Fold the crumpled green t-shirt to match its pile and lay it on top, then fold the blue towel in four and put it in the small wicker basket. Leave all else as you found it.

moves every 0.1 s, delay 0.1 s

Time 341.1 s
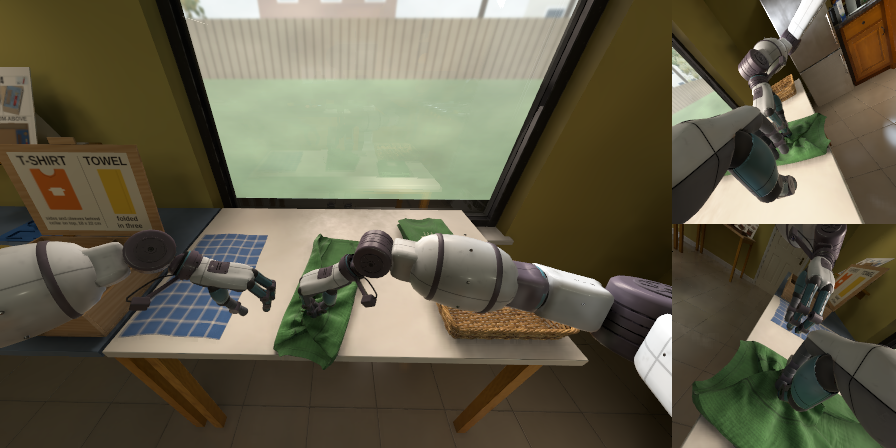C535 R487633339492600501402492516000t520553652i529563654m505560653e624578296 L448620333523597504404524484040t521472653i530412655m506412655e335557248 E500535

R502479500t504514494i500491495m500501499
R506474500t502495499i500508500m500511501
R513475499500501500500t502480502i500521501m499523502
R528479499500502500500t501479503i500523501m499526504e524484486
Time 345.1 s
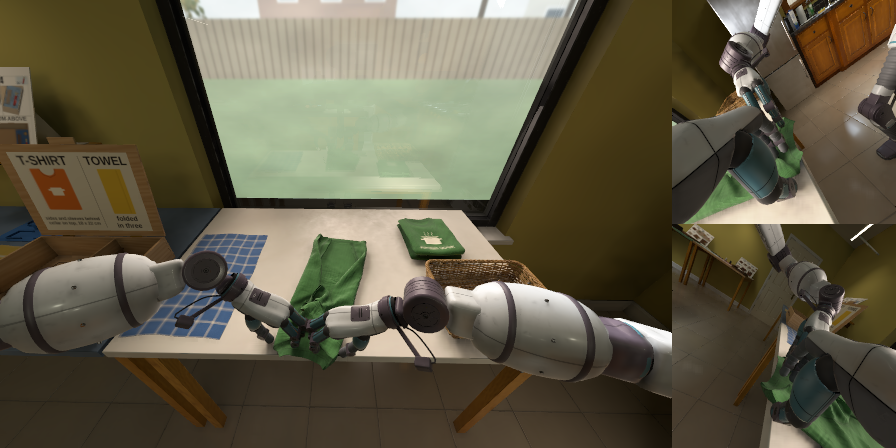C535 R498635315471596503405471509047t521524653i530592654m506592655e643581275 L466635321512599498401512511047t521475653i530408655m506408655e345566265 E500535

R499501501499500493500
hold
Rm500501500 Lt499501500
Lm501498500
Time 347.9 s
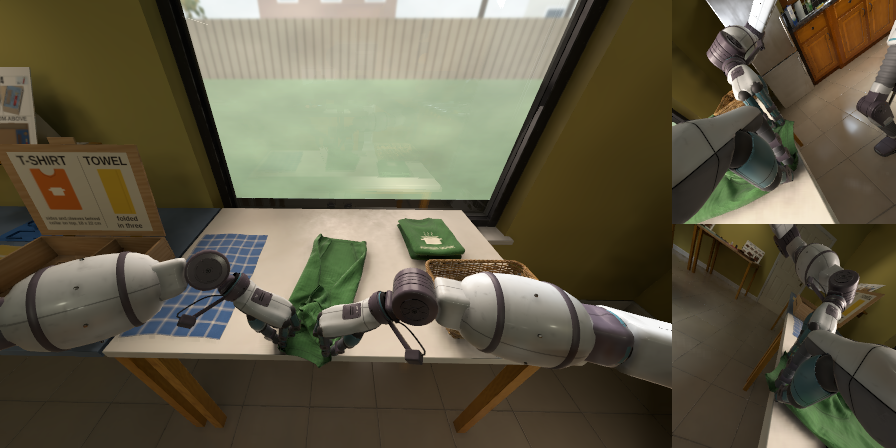C535 R497636315479598502403479510000t521545655i530564655m506562656e641581277 L466635321510599499401510512000t521458654i530439654m505437655e345566265 E500535

Rt502527491i499487494m500492495 Li498518492
Rt503535487i499482492m501490495
Ri499482492
R500501500
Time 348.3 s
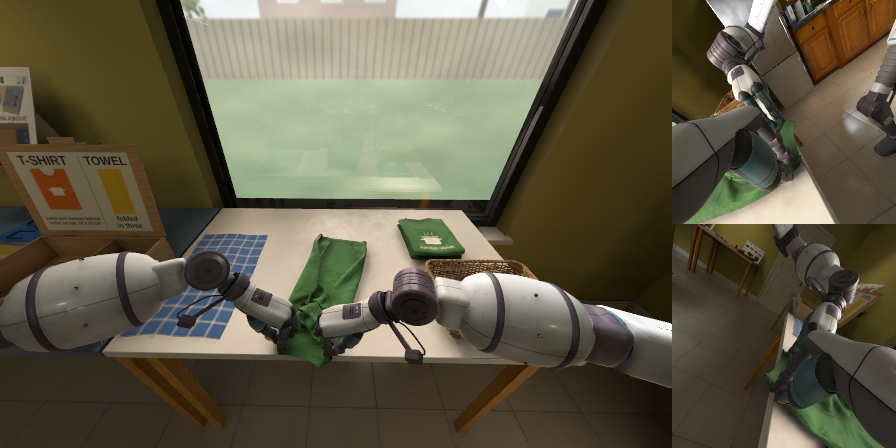C535 R497636315479598502403479510000t522547655i531564655m506560654e641581277 L466635321511599499401511512000t521457654i534440654m507437655e345566265 E500535

Li495515493
R500501500i500480491m500491495
hold
R500501500
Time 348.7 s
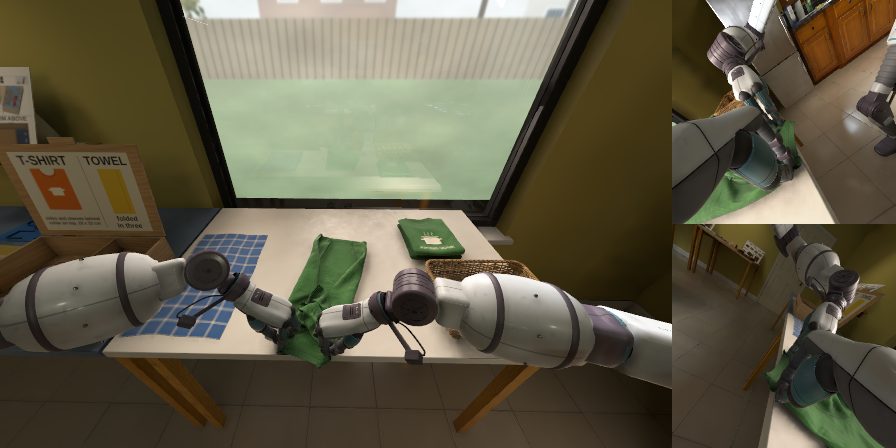C535 R497636315479598502403479510000t521548655i525566655m505560655e641581277 L466635321511599499401511512000t521456654i533440654m507437655e345566265 E500535

L500502500i496516493
R500501500
hold
R500501500
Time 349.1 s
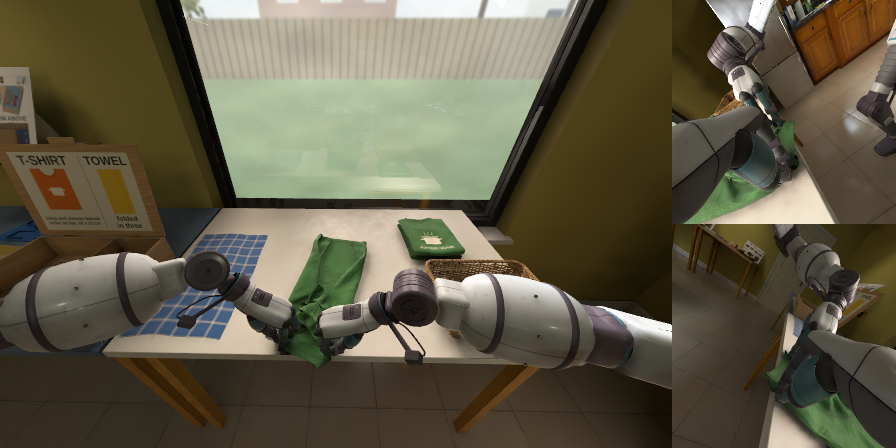C535 R497636315479598502403479510000t521548655i525566655m505560654e641581277 L466635321511599499401511512000t518456654i527439654m507438655e345566265 E500535

hold
R500501501
R500501501
R500501500
L500502500
hold
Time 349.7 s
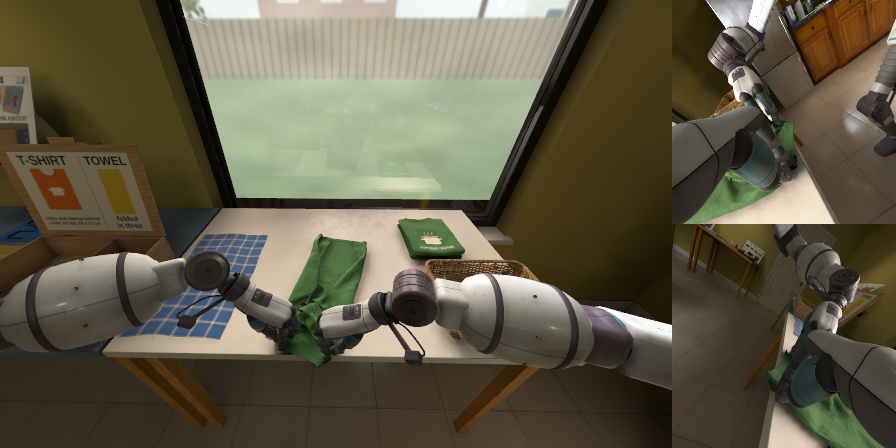C535 R498637315479598502403479510000t521548655i525566655m505560654e641581277 L466635321511599499401511512000t518456654i526439654m507438655e345566265 E500535

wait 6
R500496501500501501500 L500497501499500499500
R501490502 L499491503499499497500
R503484504500501502500e504490500 L499484505500499496500
R503480505500501503500 L500479506500499495500
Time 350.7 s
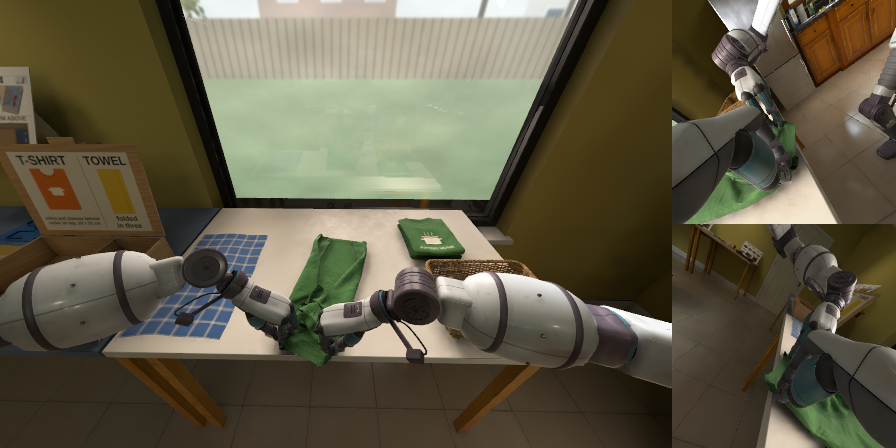C535 R498633316478597502403478511000t521548655i525566655m505560654e642579277 L466632322514599499402514511000t518456654i526439654m507438655e344565264 E500535

R503477505501502503500 L500477506499499494500
R503478504500502503500 L500478506499498494500e496494495
R503483503500501502500 L500483505500498495500e497495496
R502488503500501502500 L500487504500499496500e498496498
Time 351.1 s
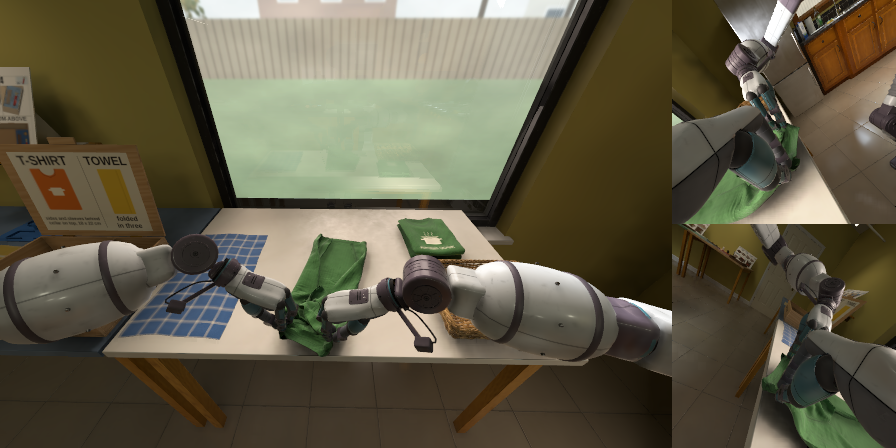C535 R499624318474596503404474513000t521548655i525566655m505560654e644577276 L466623324521598498403521508000t518456654i526439654m507438655e343564262 E500535

R501494501 L500494502
L500497501
hold
hold
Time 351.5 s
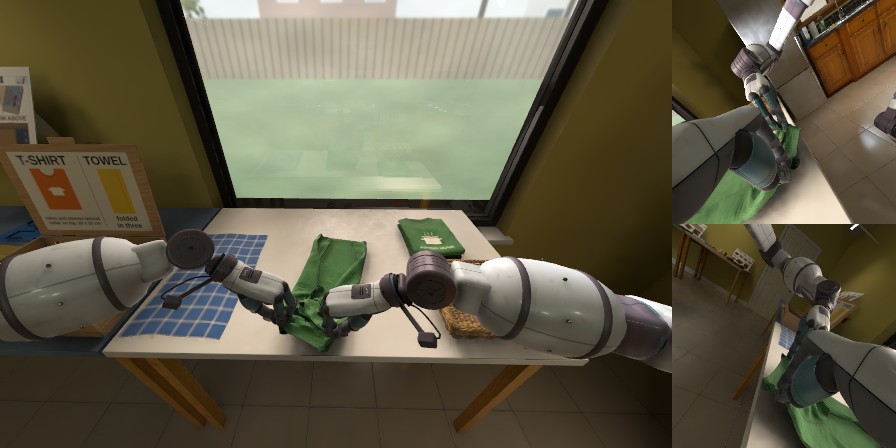C535 R499622318473596504405472514000t521548655i525566655m505560654e645575275 L467621325524597498403524508000t518456654i526439654m507438655e342563262 E500535

R500500500
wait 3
R500499501 L500499501
R501494503 L501494503499499500500
R502487507499501500500 L502488507
R503480511498502500500 L503481513498498500500
R504476515497503501500 L503477517497498500500
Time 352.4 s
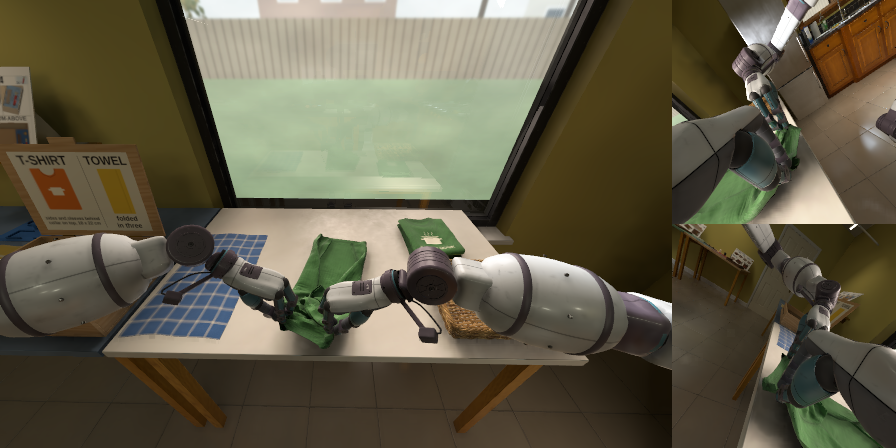C535 R500619319473596503405472514000t521548655i525566655m505560654e645574276 L467618326524597498403524507000t518456654i526439654m507438655e343562263 E500535

R504476518497503501500 L504476519497497500500
R505478520497503501500e499488506 L505478520497497500500
R505480522497504501500 L505480522497497500500
R505481523496505501500 L505481524496496501500
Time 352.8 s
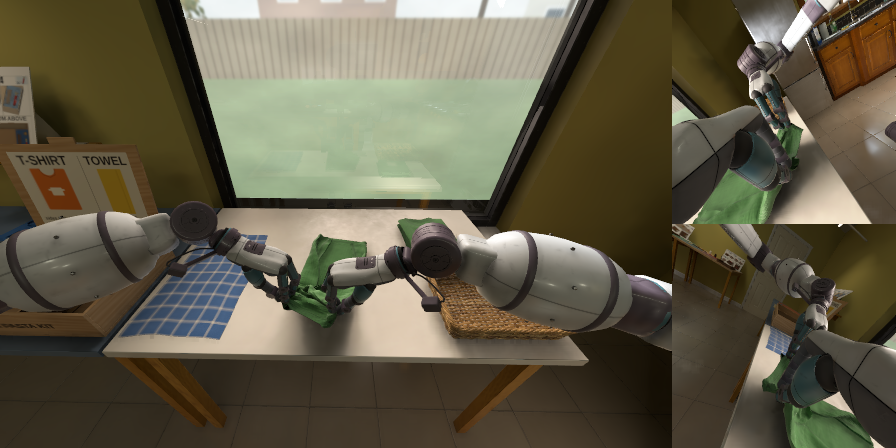C535 R501609327472596500406472520000t521548655i525566655m505560654e645570278 L469608334524597494403524502000t518456654i526439654m507438655e346561269 E500535

R506483525495505501500 L506483525496495501500e511493519
R506483528496505501500 L506483527496495501500e512492520
R506486529496505501500 L505486528496495501500e513494520
R506489530495505500500 L506489529496495500500e514498519
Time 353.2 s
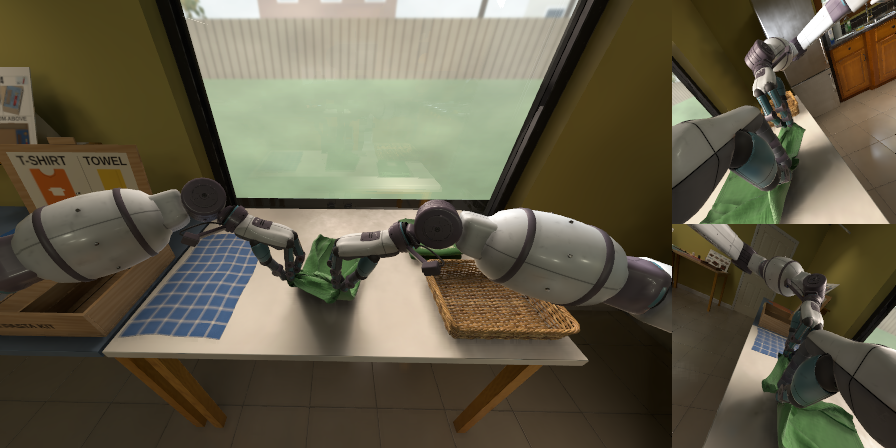C535 R504601337470595496408472528000t521548655i525566655m505560654e644567281 L471600345523597490403523494000t518456654i526439654m507438655e351558277 E500535

R506492531495505500500 L506492529496495500500e515498519
R506495530496506501500 L506495529496495501500e516498520
R507499530496506501500 L506499530496495501500e516499519
R507499531496505500500 L506500530496495501500e517499519
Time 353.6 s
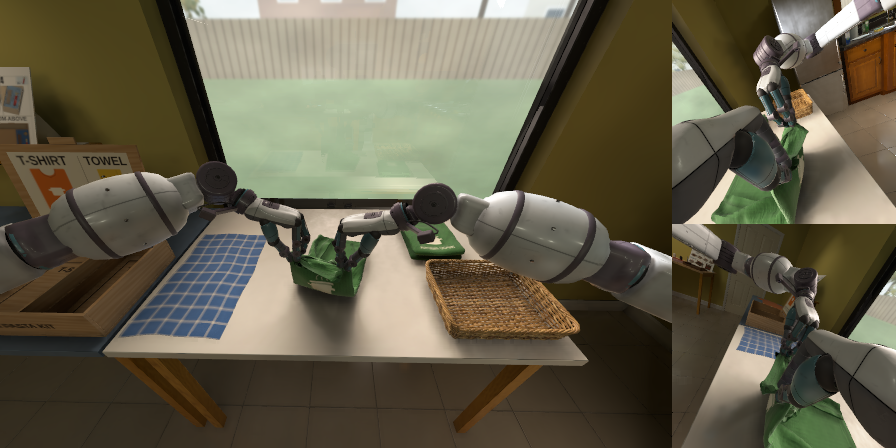C535 R507597352468594491411474538000t521548655i525566655m505560654e640566286 L474596359524596484403521485000t518456654i526439654m507438655e359557288 E500535

R506499531496504500500 L506500530497496501500e518499519
R506501531496505499500 L506500531497496501500e519499519
R507501532496505499500 L506500531497495501500e519499518
R506500531496505500500 L506500530497495501500e520497519
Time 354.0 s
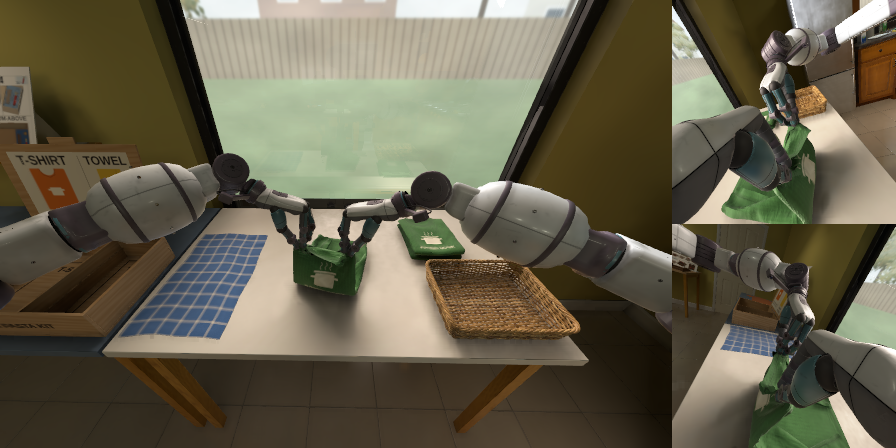C535 R509597363468594487414477545000t521548655i525566655m505560654e637566289 L476597370524595480404519478000t518456654i526439654m507438655e366557294 E500535

R506501530497504500500 L506502529497496501500
R506503529498503499500 L506503528497497501500
R506507529498503499500e488500511 L506507527498497501500
R506511529498503500500e488501510 L506511527499497501500
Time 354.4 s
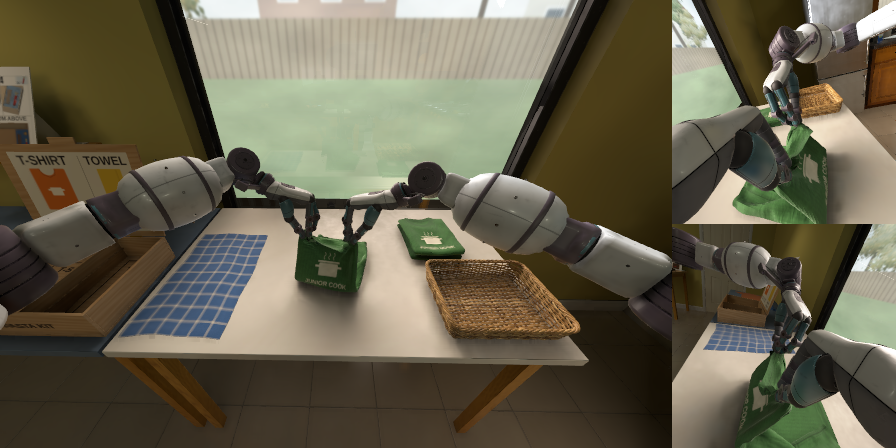C535 R512598376468593484416480551000t521548655i525566655m505560654e631566295 L479597383524594476405517472000t518456654i526439654m507438655e375557302 E500535

R506515528498503500500 L506515527498497501500
R506517528498503499500 L506517527498497501500
R506518527498503499500 L506519526498497501500
R506517526498503499500 L505518525499497501500e524503514
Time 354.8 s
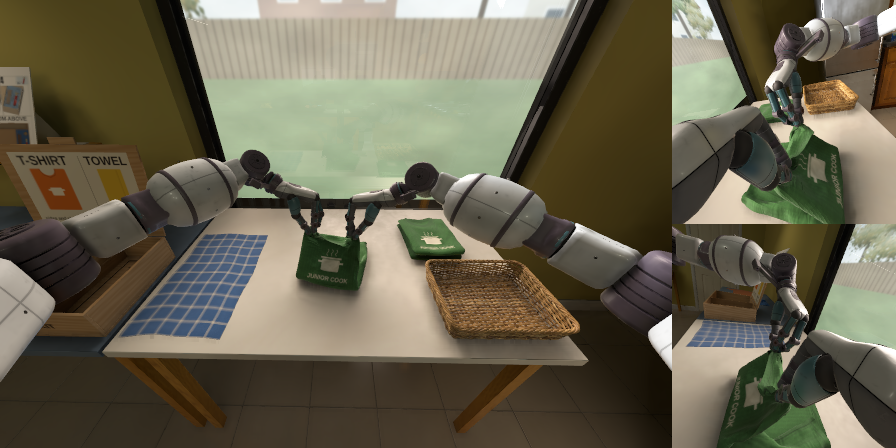C535 R515604389467593481418482555000t521548655i525566655m505560654e625568299 L481603395524593473407515468000t518456654i526439654m507438655e385559309 E500535

R505518524 L505518523
R504518524 L505518522
R505520523e484505509 L504520522
R505521523500501499500 L504521522
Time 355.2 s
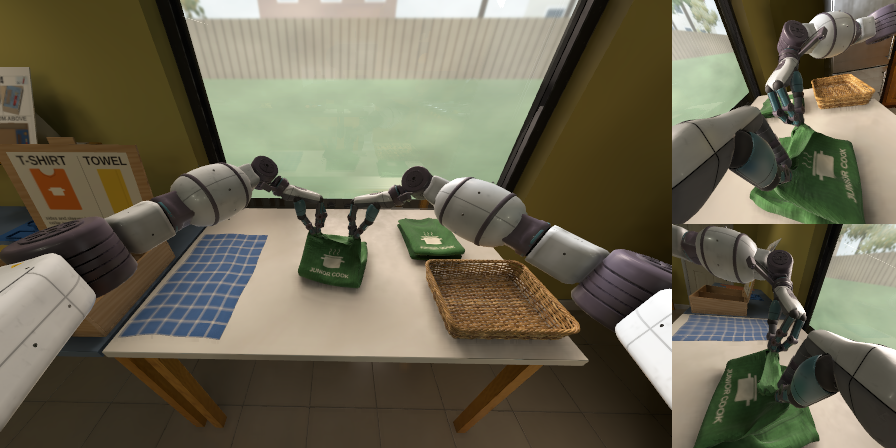C535 R517613401467592480420484557000t521548655i525566655m505560654e616571305 L484612406524593472407514465000t518456654i526439654m507438655e400563316 E500535

R504522522 L504522521
R504523520 L504523519
R503518516 L503519515
R502513512 L502513511
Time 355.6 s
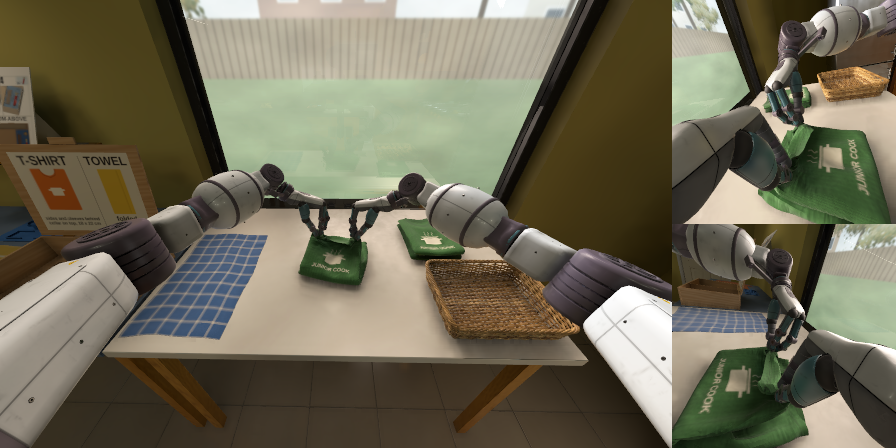C535 R519621409467592479420485558000t521548655i525566655m505560654e610574307 L485621414524593473407514465000t518456654i526439654m507438655e410565319 E500535

R501507505 L501506506
L501501501500500500500
R500500499
L499500500
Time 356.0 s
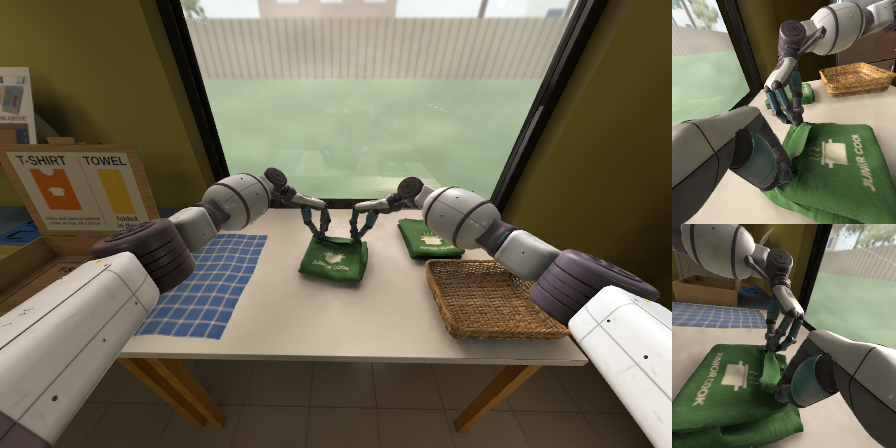C535 R519625412468592480420485558000t521548655i525566655m505560654e607576309 L486624417524593473407514465000t518456654i526439654m507438655e416567321 E500535

hold
hold
hold
hold
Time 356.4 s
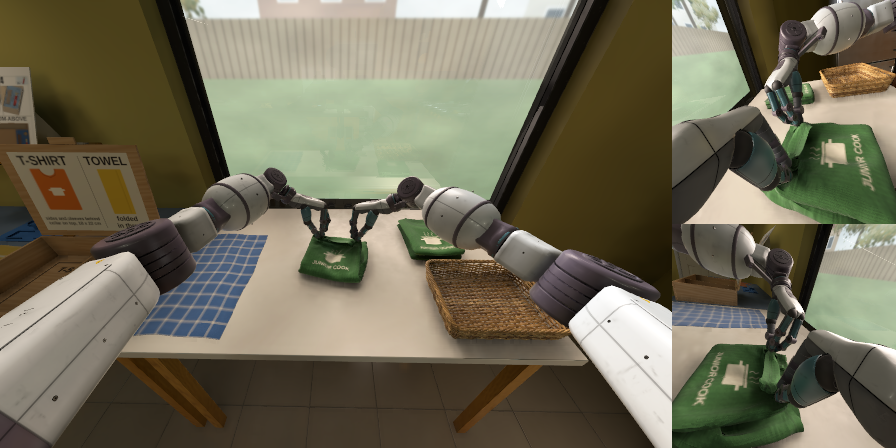C535 R519625412468593480420485558000t521548655i525566655m505560654e607576309 L486624417524593473407514465000t518456654i526439654m507438655e416567321 E500535

hold
hold
L500500500
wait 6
R501502501498500500500 L501502500499499501500
R502505502496500500500 L501504501498499501500
R502508503494500501500 L501507502497499501500
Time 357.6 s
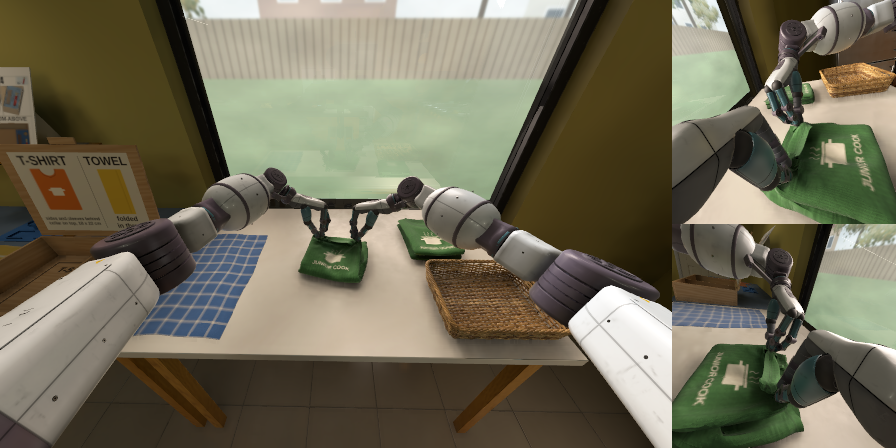C535 R520625412468592478420486558000t521548655i525566655m505560654e605576310 L486625417524593472408513464000t518456654i526439654m507438655e418567321 E500535

R503510503493500501500 L502509502496499501500
R504511503492500501500 L503510502496499502500
R503510503492500501500 L503510502496498502500
R503510503492500501500 L502509502495498502500
